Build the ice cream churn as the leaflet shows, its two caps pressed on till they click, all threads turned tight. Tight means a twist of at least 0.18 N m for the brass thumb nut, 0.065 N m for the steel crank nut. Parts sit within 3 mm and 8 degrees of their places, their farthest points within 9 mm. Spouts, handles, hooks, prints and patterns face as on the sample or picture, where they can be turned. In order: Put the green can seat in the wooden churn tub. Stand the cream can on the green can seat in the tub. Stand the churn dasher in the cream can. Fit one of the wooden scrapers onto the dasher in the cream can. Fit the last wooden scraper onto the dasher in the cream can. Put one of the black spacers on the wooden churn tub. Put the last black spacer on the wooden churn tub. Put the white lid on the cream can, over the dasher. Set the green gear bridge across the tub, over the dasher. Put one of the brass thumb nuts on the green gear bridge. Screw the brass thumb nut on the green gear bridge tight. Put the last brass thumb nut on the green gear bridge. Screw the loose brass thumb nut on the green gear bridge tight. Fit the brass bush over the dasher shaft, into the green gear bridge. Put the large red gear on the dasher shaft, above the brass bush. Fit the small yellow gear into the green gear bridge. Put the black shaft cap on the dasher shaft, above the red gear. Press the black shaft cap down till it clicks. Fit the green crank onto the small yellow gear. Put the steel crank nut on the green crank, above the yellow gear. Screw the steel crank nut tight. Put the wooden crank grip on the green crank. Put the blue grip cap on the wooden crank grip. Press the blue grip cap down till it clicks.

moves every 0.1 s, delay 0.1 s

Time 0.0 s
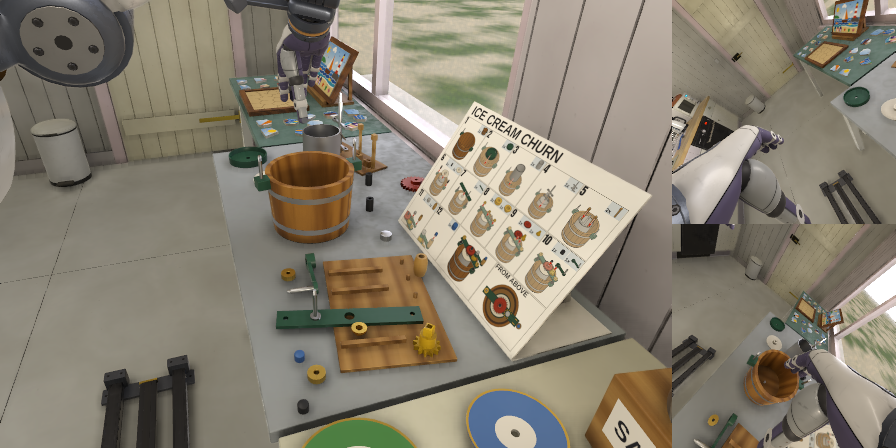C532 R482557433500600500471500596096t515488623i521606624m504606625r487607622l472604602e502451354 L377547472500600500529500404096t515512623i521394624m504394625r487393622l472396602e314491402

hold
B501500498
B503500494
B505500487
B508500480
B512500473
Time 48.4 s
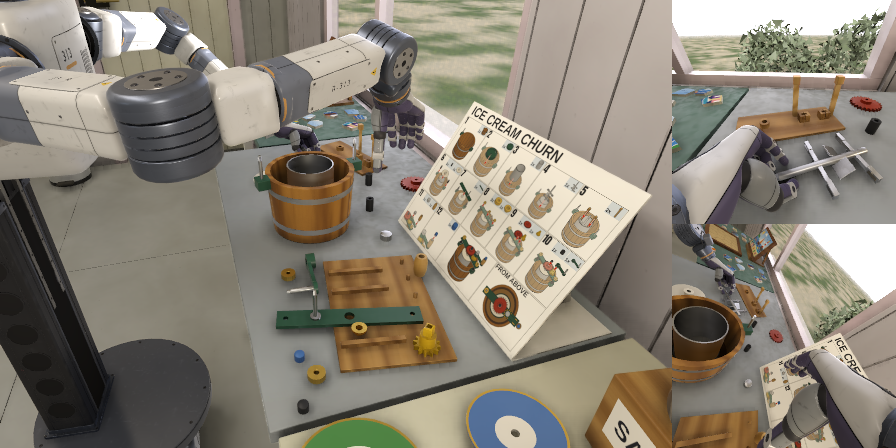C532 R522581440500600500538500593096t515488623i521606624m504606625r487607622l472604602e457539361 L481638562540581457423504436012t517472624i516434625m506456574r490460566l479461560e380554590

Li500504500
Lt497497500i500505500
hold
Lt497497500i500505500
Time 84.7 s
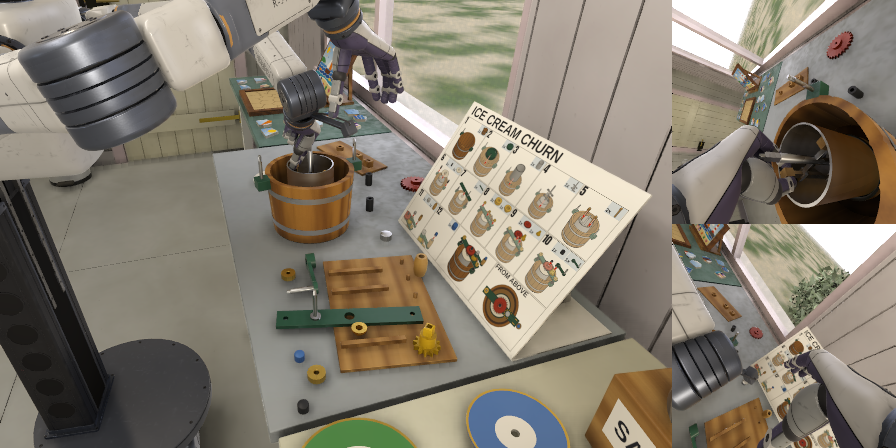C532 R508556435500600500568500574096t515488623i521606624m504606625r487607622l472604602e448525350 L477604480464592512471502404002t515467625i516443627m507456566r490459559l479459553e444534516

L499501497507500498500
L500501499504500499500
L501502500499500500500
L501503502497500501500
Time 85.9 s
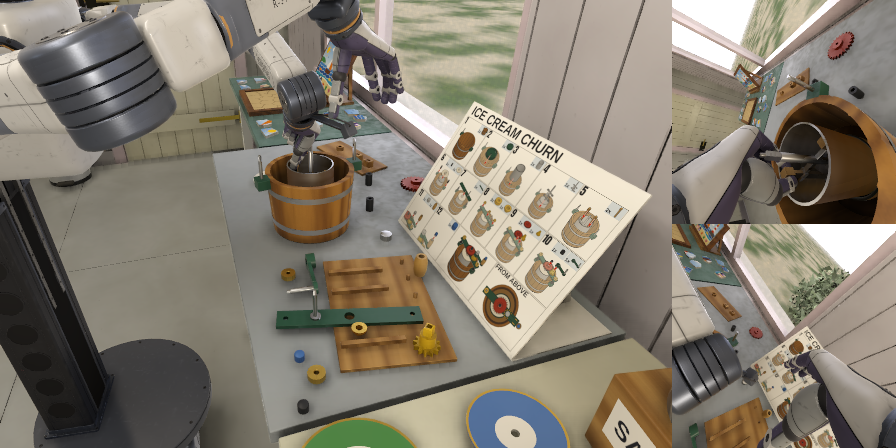C532 R508557435500600500568500574096t515488623i521606624m504606625r487607622l472604602e448525350 L477603480463592512472501404002t517467625i516443626m507456566r490459559l479459553e444535516

L500500500499500500500t500491498
L500501500
L500501499501500500500
L499501498504500499500
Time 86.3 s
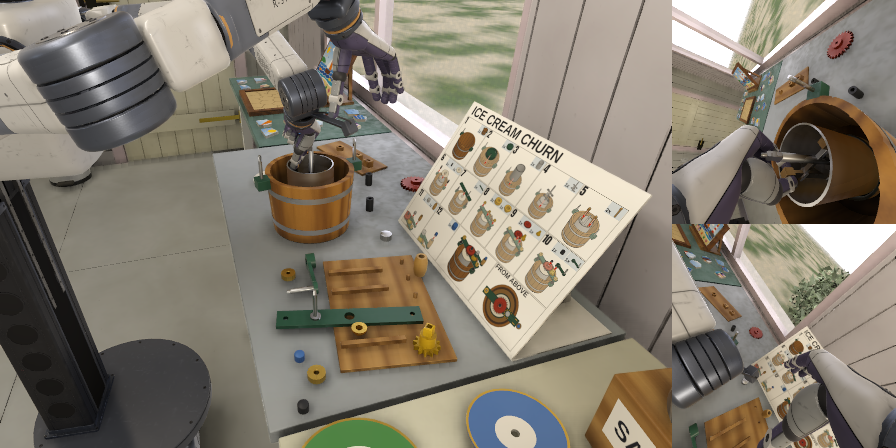C532 R508556435500600500568500574096t515488623i521606624m504606625r487607622l472604602e448525350 L477603480463592511472500404002t516467625i516443626m507456566r490459559l479459553e444535517

L499501497507500498500
L499501497508500498500e501496483
L500501499503500499500
L501500501496500501500
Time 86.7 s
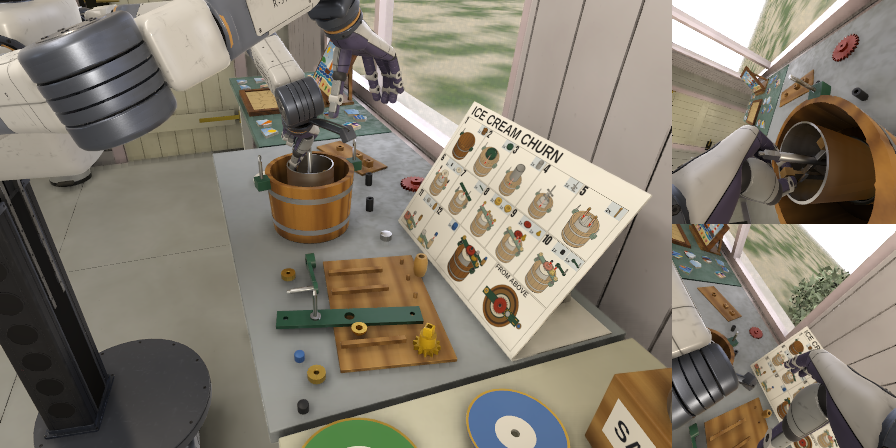C532 R508556435500600500568500574096t515488623i521606624m504606625r487607622l472604602e448525350 L477603479465592519472509404002t515466625i516443626m507456566r490459559l479459553e445534512

L501500504491500502500
L501500504491500502500
L500501502497500501500
L499501498505500499500
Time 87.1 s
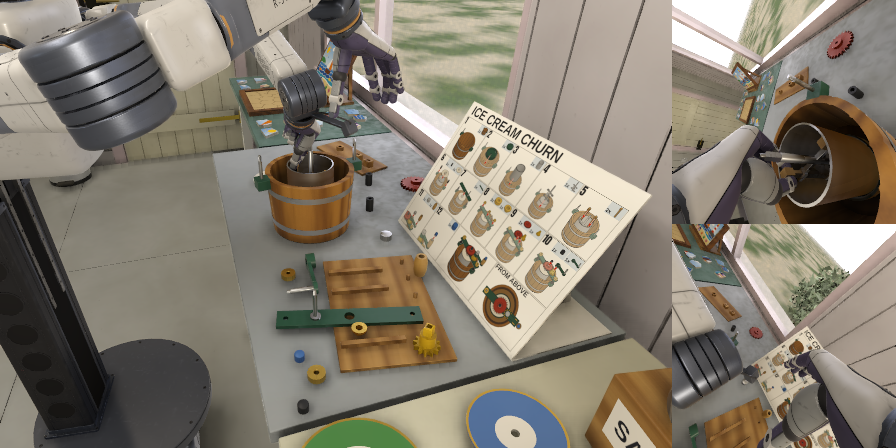C532 R508557436500600500568500574096t515488623i521606624m504606625r487607622l472604602e448525350 L477603480463593510472499404002t516467625i516443626m507456566r490459559l479459553e444533517

L499501495510500498500
L500501495510500497500
L500501499503500499500
L501501503495500501500e500505511
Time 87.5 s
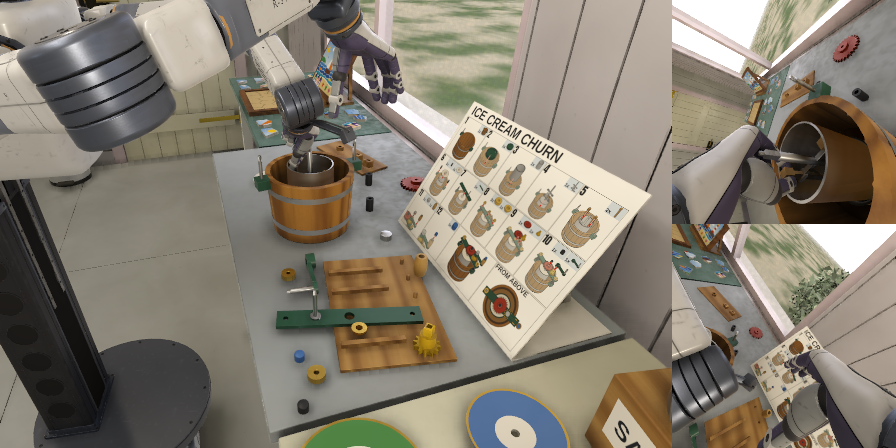C532 R508557435500600500568500574096t515488623i521606624m504606625r487607622l472604602e448525350 L477604479466592520472510405002t515466625i516443626m507456566r490459559l479459553e445534512

L501501505490500503500
L501501505490500503500e499507520
L501502501497500501500
L500503498504500499500
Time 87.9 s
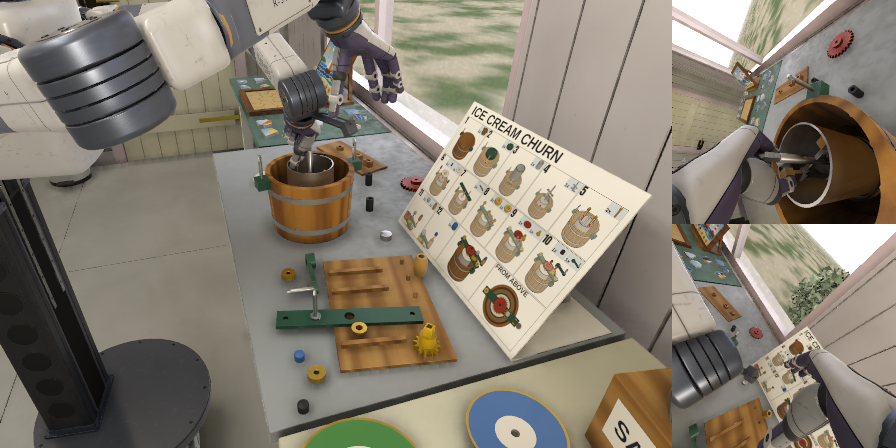C532 R508556436500600500568500574096t515488623i521606624m504606625r487607622l472604602e448525350 L477604480463592510472499404002t515467625i516443626m507456566r490459559l479459553e444536518

L500502497506500498500
L500502498
hold
hold
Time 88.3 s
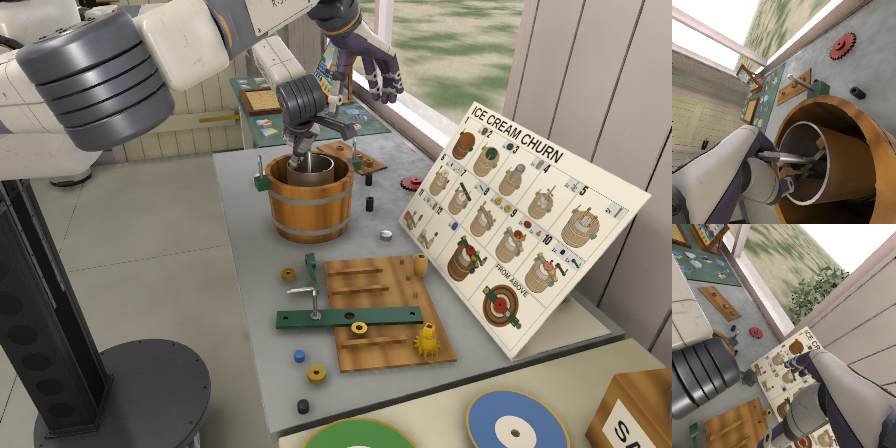C532 R508556435500600500568500574096t515488623i521606624m504606625r487607622l472604602e448525350 L477604480465592515472505404002t515466625i516443626m507456566r490459559l479459553e445536515

hold
hold
L501490499e499488498
L501477500e497474498
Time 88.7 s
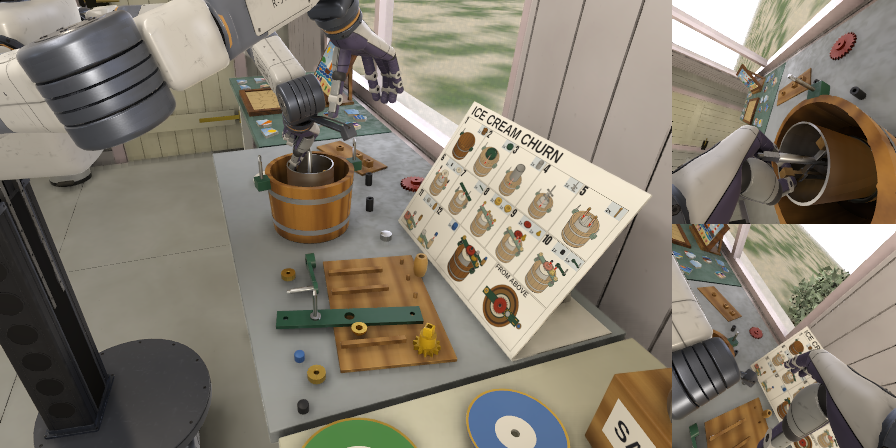C532 R508556435500600500568500574096t515488623i521606624m504606625r487607622l472604602e448525350 L477603480464592515472504404002t515467625i516443626m507456566r490459559l479459553e445535515

L500462500e495462497
L499456500e493460497
L499457499e492463496
L501464501499500501500e493470496
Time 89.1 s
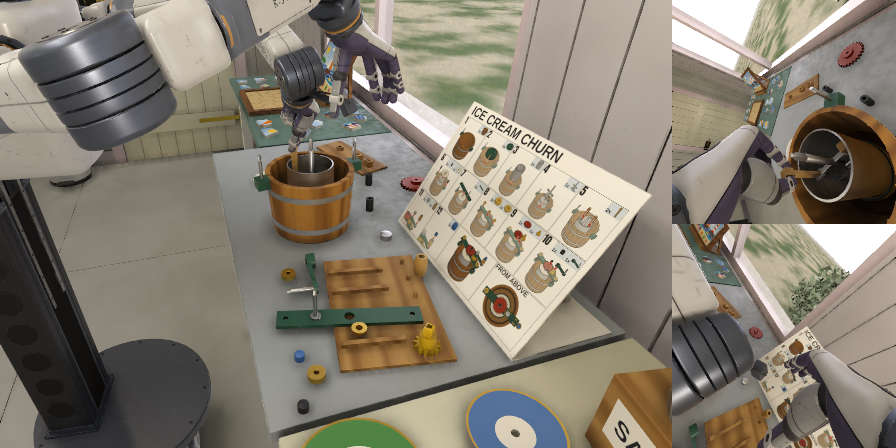C532 R508556435500600500568500574096t515488623i521606624m504606625r487607622l472604602e448525350 L477588480465592515472505404002t516467625i516443626m507456566r490459559l479459553e442521514

L506480505494499506500
L512493512488499512500e499498510
L517503518482498518500e501505511
L520505521478497521500e503513510
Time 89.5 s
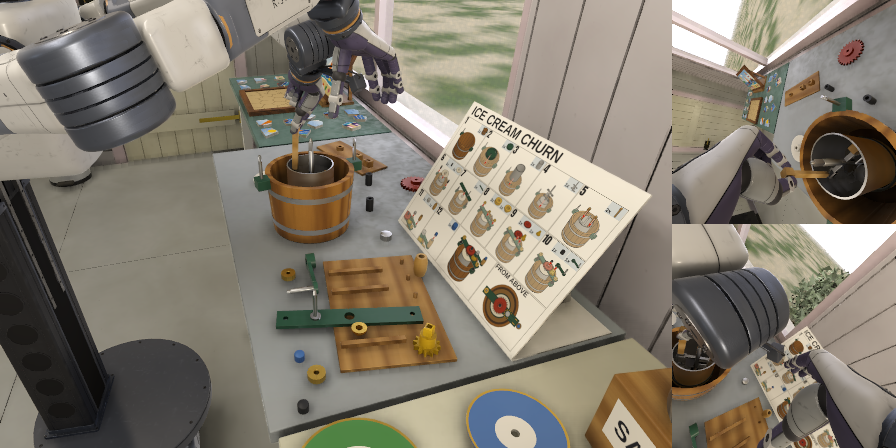C532 R508556435500600500568500574096t515488623i521606624m504606625r487607622l472604602e448525350 L480583483453588503474489404002t516467625i516443626m507456566r490459559l479459553e441518516

L520506520479497521500e505522505
L516505516483498517500e506522499
L509506509490499510500e503512496
L503505503e501505498
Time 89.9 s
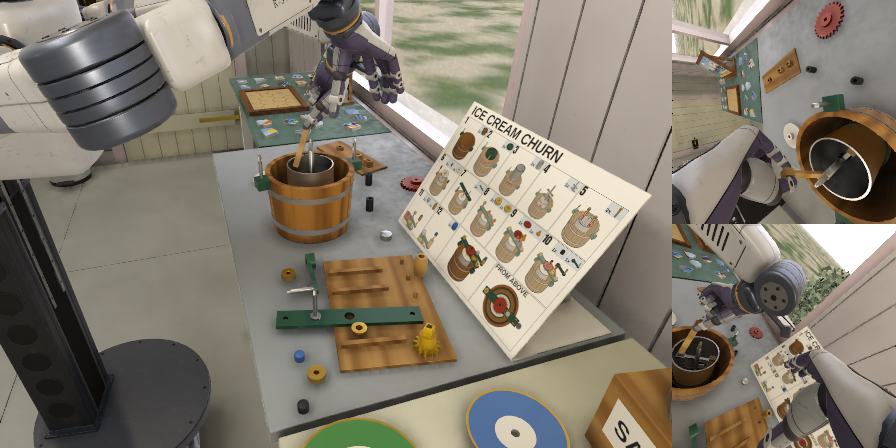C532 R508557435500600500568500574096t515488623i521606624m504606625r487607622l472604602e448525350 L485585488434573482483462409002t516467625i516443626m507456566r490459559l479459553e443525517

L500504500
hold
hold
hold
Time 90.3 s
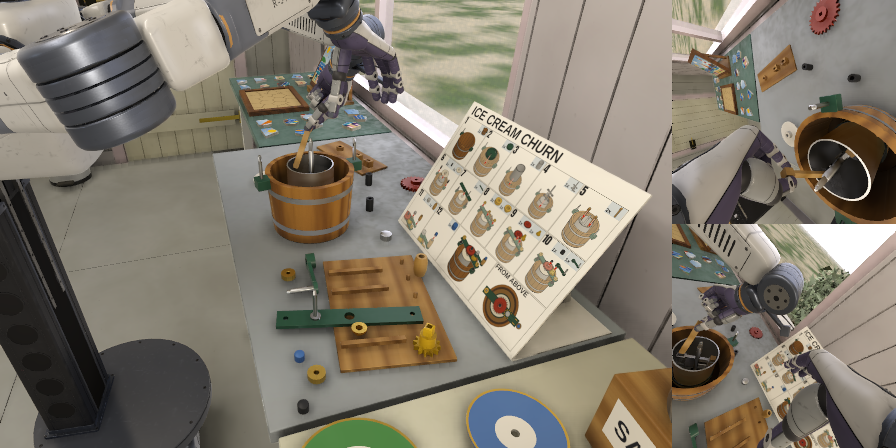C532 R508556435500600500568500574096t515488623i521606624m504606625r487607622l472604602e448525350 L485586488434573481483461409002t516467625i516443626m507456566r490459559l479459553e443526517

L500505500499500502500
L500508501498501503500
L500511501
L501508501
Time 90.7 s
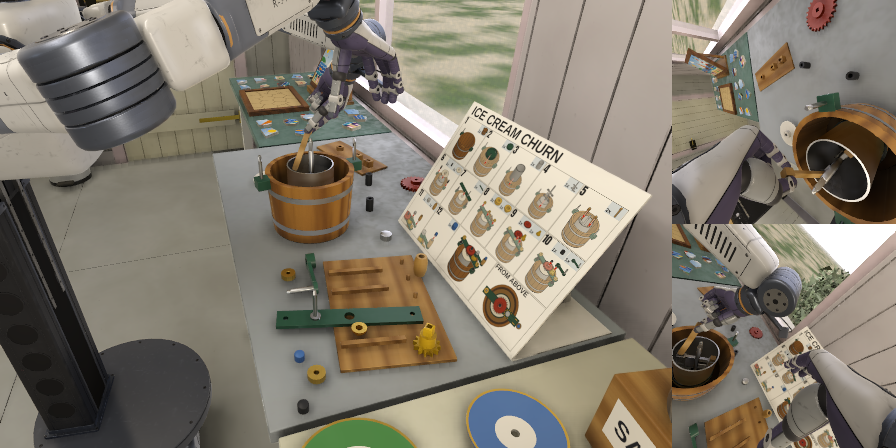C532 R508557435500600500568500574096t515488623i521606624m504606625r487607622l472604602e448525350 L485588488432570481483459410002t516467625i516443626m507456566r490459559l479459553e443528516

L501506501
hold
L501500499502500499500
L500498497505501496500e500500500
